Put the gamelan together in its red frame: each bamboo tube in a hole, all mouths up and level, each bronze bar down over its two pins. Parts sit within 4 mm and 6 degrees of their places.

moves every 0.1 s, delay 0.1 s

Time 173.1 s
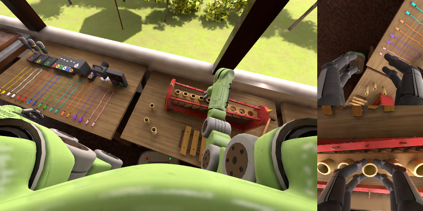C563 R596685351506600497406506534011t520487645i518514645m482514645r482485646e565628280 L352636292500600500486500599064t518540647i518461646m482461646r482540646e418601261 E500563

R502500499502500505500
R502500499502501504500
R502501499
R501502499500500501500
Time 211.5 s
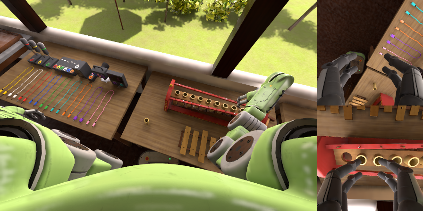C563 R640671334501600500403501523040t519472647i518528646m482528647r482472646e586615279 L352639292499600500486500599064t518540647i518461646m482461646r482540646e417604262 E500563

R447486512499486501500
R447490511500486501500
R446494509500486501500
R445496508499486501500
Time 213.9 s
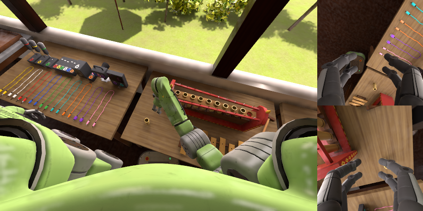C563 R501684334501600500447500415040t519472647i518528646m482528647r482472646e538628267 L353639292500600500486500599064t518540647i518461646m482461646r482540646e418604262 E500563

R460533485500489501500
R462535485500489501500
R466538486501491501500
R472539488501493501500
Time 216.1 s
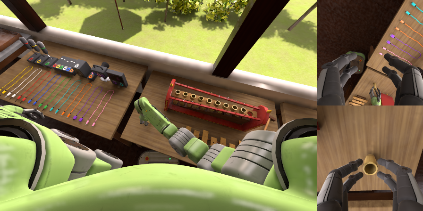C563 R479716326501600500466500406031t519477647i518524646m482523647r482475646e529635269 L353637292500600500486500599064t518540647i518461646m482461646r482540646e418602262 E500563

Rt500505500i500496500m500495500r500504500
Rt500505500i500496500m500495500r500504500
Rt500505500i500496500m500495500r500504500
Rt500501500i500496500m500499500r500504500
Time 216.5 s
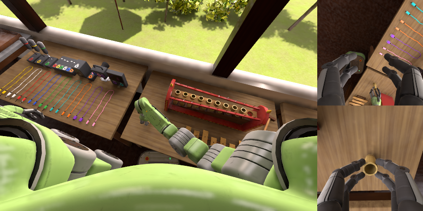C563 R479716326500600500466500406020t519483647i518520646m482518647r482480646e529635269 L353637292500600500486500599064t518540647i518461646m482461646r482540646e418602262 E500563

Ri500496500r500504500
R501500499i500496500r500504500
Rt500506498i500495498m500492497r500505498
Rt500515494i500483493m500479492r500517493
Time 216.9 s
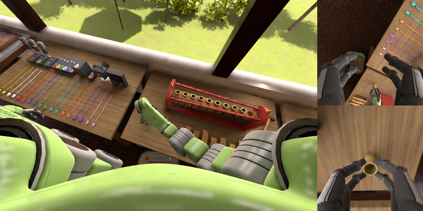C563 R479716326500600500466500406018t519483647i518517647m482518647r482483647e529635269 L353637292500600500486500599064t518540647i518461646m482461646r482540646e418602262 E500563

R501497499t500522489i500472485m500469484r500528485
R503486501t499523488i500469483m500467482r500531483
R506472502m500469483r500529484
R511459505r500529485
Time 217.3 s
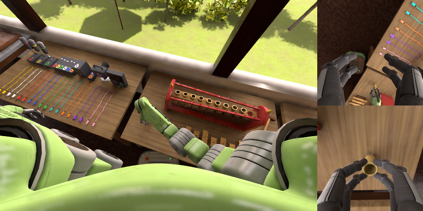C563 R480712326500600500466500406011t520487645i518514645m482514646r482486645e530634268 L353637292500600500486500599064t518540647i518461646m482461646r482540646e418602261 E500563

R516452507
R519449508
R521449509
R522450510
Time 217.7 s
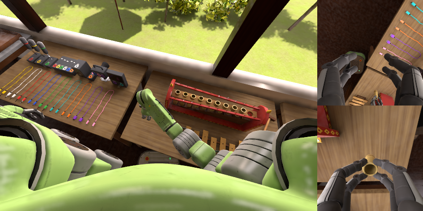C563 R487691329500600501466501406011t520487645i518514645m482514646r482486645e534630267 L353637292500600500486500599064t518540647i518461646m482461646r482540646e418602262 E500563

R524452510
R530456512
R537462514
R544470516
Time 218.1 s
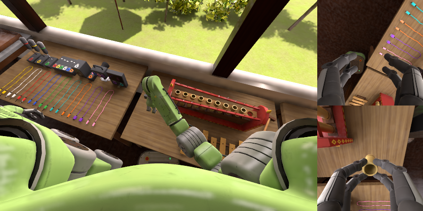C563 R499672334500600501466501406011t520487645i518514645m482514646r482486645e538623269 L353637292500600500486500599064t518540647i518461646m482461646r482540646e418602262 E500563

R548476516
R551482515
R552485514
R553488513
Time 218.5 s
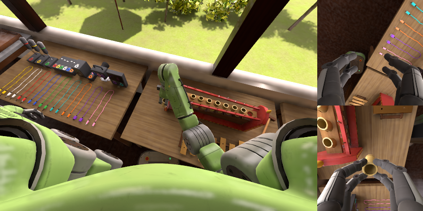C563 R519662341500600500466500406011t520487645i518514645m482514646r482486645e543618270 L353637292500600500486500599064t518540647i518461646m482461646r482540646e418602262 E500563

R554490511
R555491509
R555492507
R555494505
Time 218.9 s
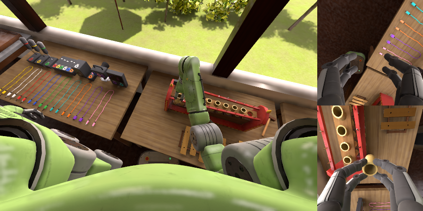C563 R542658345500600500466500406011t520487645i518514645m482514646r482486645e550615271 L352637292500600500486500599064t518540647i518461646m482461646r482540646e418602262 E500563

R556495503
R556496501
R555497499
R555497497
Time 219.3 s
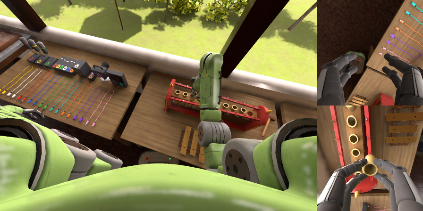C563 R566656346500600500466500406011t520487645i518514645m482514646r482486645e556613273 L352637292500600500486500599064t518540647i518461646m482461646r482540646e418602262 E500563

R556498495
R556498493
R555499491
R554499489
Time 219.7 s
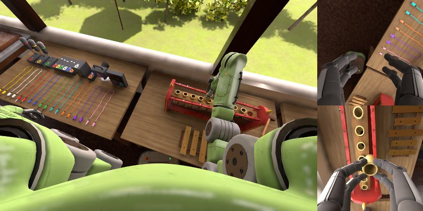C563 R590655344500600500466500406011t520487645i518514645m482514646r482486645e564611274 L352637292500600500486500599064t518540647i518461646m482461646r482540646e418602262 E500563

R553500486
R553500484
R553501482t498521490i501470484m501469484r501529485
R552501481i501470484m501469484r501529485
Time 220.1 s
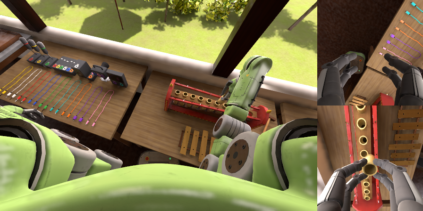C563 R613655338500600500466500406011t520487645i518514645m482514646r482486645e573609275 L352637292500600500486500599064t518540647i518461646m482461646r482540646e418602262 E500563

R551501479i501470484m501469484r501529485
R550501477i501470484m501470484r501529485
R549501476i501470484m501470484r501529485
R547501476i501470484m501470484r501529485
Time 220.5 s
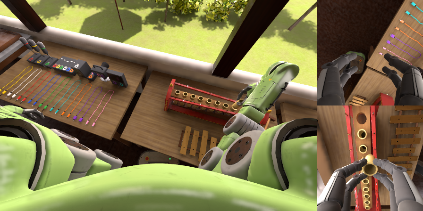C563 R635656328500600500466500406011t519487646i518514645m482514646r482486645e583607274 L352637292500600500486500599064t518540647i518461646m482461646r482540646e417602262 E500563

R544502475i501470484m501470484r501529485
R542502475i501470484m502470484r501529485
R540502476i502470484m502470484r502529485
R532502480i502470484m502470484r502529485
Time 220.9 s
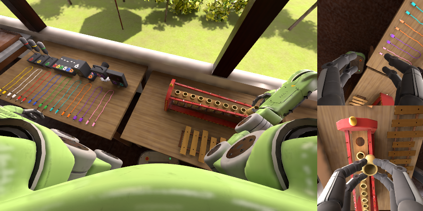C563 R654657318500600500466500406011t519487646i518514645m482514646r482486645e593604273 L352637292500600500486500599064t518540647i518461646m482461646r482540646e417602262 E500563

R522502484i502470484m502470484r502529485
R511501491i502470484m502470484r502529485
Ri502470484m502470484r502529485
R499499499i502470484m502470484r502529485
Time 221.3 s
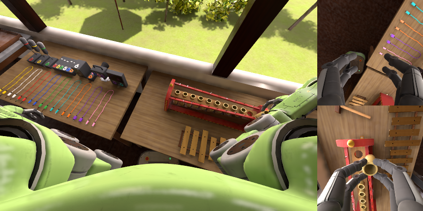C563 R662658312500600500466500406011t519487646i518514645m482514646r482486645e597604272 L352637292500600500486500599064t518540647i518461646m482461646r482540646e417602262 E500563

Ri502470484m502470484r502529485e500492501
Ri502470484m502470484r502529485
Ri502470484m502470484r502529485
R500499501i502470484m502470484r502529485
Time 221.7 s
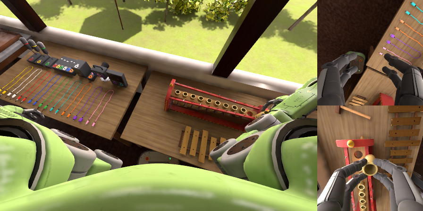C563 R662658312500600500466500406011t519487646i518514645m482514646r482486645e597603272 L352637292500600500486500599064t518540647i518461646m482461646r482540646e417602262 E500563

R503498510i502470484m502470484r502529485
R506498520500500499500i502470484m502470484r502529485
R508501525i502470484m502470484r502529485
R508506524500500499500i502470484m502470484r502529485
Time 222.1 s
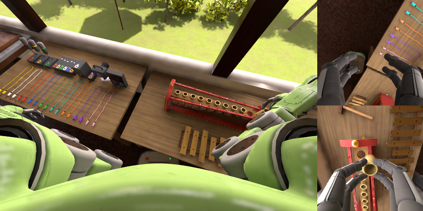C563 R664658318501600500466500406011t519487646i518514645m482514646r482486645e600601277 L352637292500600500486500599064t518540647i518461646m482461646r482540646e417602262 E500563

R506517517i502470484m502470484r502529485
R504527510i502470484m502470484r502529485
R502529504i502470484m502470484r502529485
R500526501i502470484m502470484r502529485
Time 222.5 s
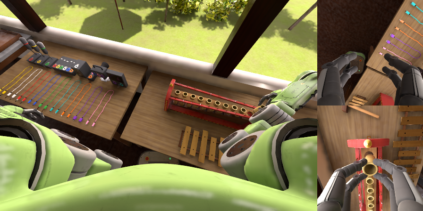C563 R667667325501600499466500406011t519487646i518514645m482514646r482486645e603603281 L352637292500600500486500599064t518540647i518461646m482461646r482540646e417602261 E500563

R499521499i502470484m502470484r502529485
R500516499i502470484m502470484r502529485
R500517499i502470484m502470484r502529485
R499520499i502470484m502470484r502529485
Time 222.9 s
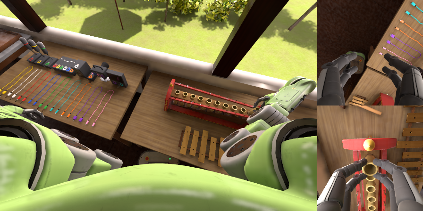C563 R667676326501600500466500406011t519487646i518514645m482514646r482486645e604606281 L352637292500600500486500599064t518540647i518461646m482461646r482540646e417602262 E500563

R499522499i502470484m502470484r502529485
R500519499i502470484m502470484r502529485
R500511499i502470484m502470484r502529485
Ri502470484m502470484r502529485
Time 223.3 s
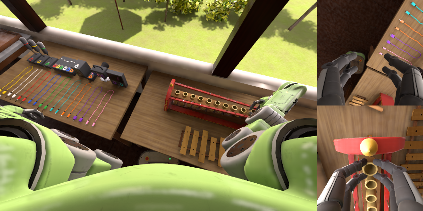C563 R667684326501600500466500406011t519487646i518514645m482514646r482486645e604608282 L352637292500600500486500599064t518540647i518461646m482461646r482540646e417602261 E500563

R500499499i502470483m502470484r502529484
Ri502470483m502470484r502529484
Rt498516493i502477489m502476489r502523489
Rt499506498i501492497m501492497r501508497
R500498499t500499500i500501500m500501500r500499500
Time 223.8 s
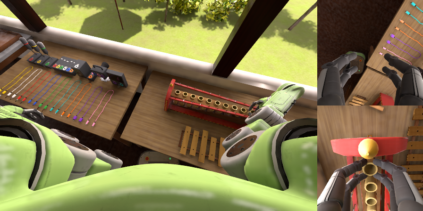C563 R667685326502600500466500406012t519486646i518514645m482515646r482486645e604608282 L352637292500600500486500599064t518540647i518461646m482461646r482540646e417602262 E500563

R500497499i500501500m500501500r500499500
R499496499t500499500i500501500m500501500r500499500
R499494499t500498500i500501500m500501500r500499500
R499492499t500494500i500505500m500505500r500495500
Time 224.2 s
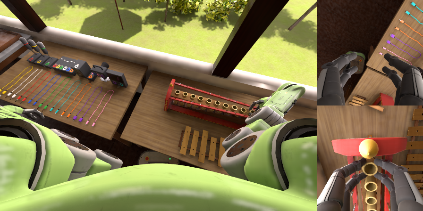C563 R667684326502600500466500406017t520484646i518517646m482517646r482483646e604608282 L352637292500600500486500599064t518540647i518461646m482461646r482540646e417602262 E500563

R498481497t499488500i500511500m500510500r500489500
R497469494t499490500i500511500r500489500
R490462484t499495500i500505501r500495501
R481461473m500502500
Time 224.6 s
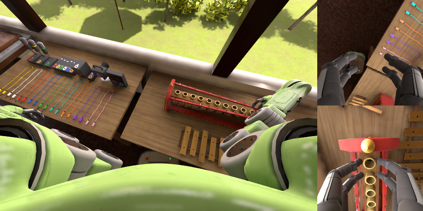C563 R666675324502600500466501406038t519473646i518527646m482526646r482473646e600607278 L352637292499600500486500599064t518540647i518461646m482461646r482540646e417602261 E500563

R475464465500500501500
R473469461
R477478466499500502500
R484486476
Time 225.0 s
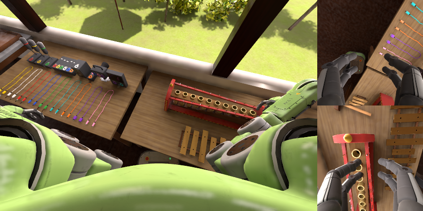C563 R656660310502600501466502406038t518473646i518527647m482527646r482473647e589608268 L352637292500600500486500599064t518540647i518461646m482461646r482540646e417602262 E500563

R492494487499500502500
hold
hold
hold
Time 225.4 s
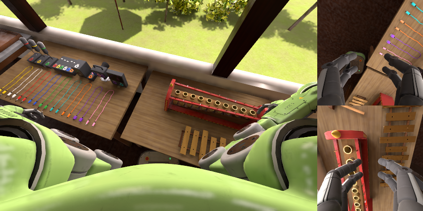C563 R652658305501600500466501406038t518473646i518527647m482527646r482473647e587608266 L352637292500600500486500599064t518540647i518461646m482461646r482540646e418602262 E500563

hold
hold
R499499498
R498500497
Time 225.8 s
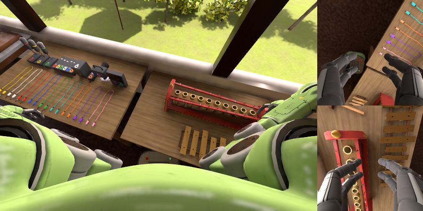C563 R652658305500600500466500406038t518473646i518527647m482527646r482473647e587608266 L352637292500600500486500599064t518540647i518461646m482461646r482540646e417602262 E500563

hold
hold
hold
B501500498
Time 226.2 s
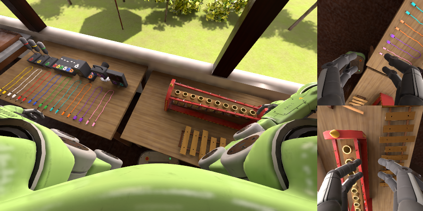C563 R652658305500600500466500406038t518473646i518527647m482527646r482473647e587608266 L352637292500600500486500599064t518540647i518461646m482461646r482540646e417602262 E500563

B502500492
B505499482
B508499471
B511499460
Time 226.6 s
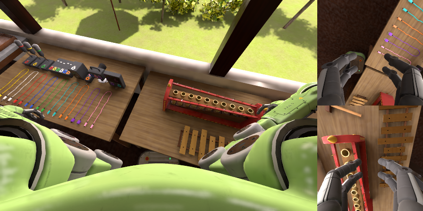C563 R652658305500600500466500406038t518473646i518527647m482527646r482473647e587608267 L352637293500600501486499599064t518540647i518461646m482461646r482540646e418602263 E500563

B514499451
B516498443
B518498436
B519498430
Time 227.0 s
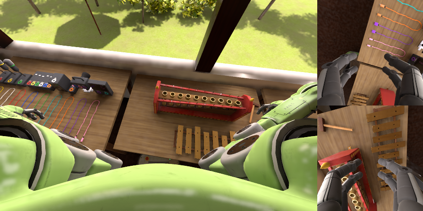C563 R652658305500600500466500406038t518473646i518527647m482527646r482473647e587608266 L352637292500600500486500599064t518540647i518461646m482461646r482540646e418602262 E500563

B520498426
B521497423
B522497421
B522497421
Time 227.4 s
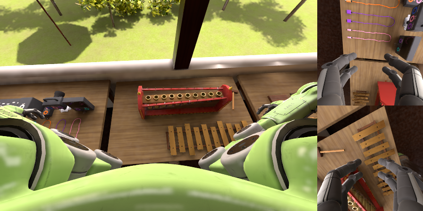C563 R652658305500600500466500406038t518473646i518527647m482527646r482473647e587608266 L352637292500600500486500599064t518540647i518461646m482461646r482540646e418602262 E500563

B522498422
B520498426
B519498430
B517498437
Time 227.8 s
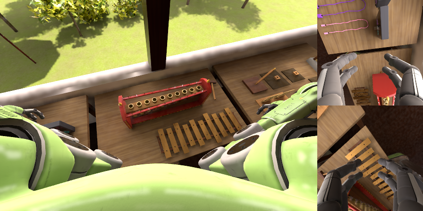C563 R652658305500600500466500406038t518473646i518527647m482527646r482473647e587608265 L352637292500600500486500599064t518540647i518461646m482461646r482540646e417602261 E500563

B516498444
B513499453
B511499462
B508499472
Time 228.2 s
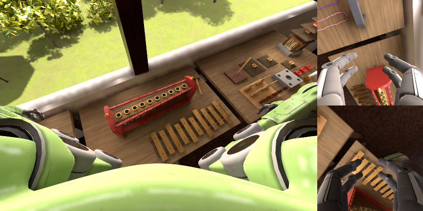C563 R652658305500600500466500406038t518473646i518527647m482527646r482473647e586608265 L352637292500600500486500599064t518540647i518461646m482461646r482540646e417602261 E500563

B505500482
hold
hold
hold
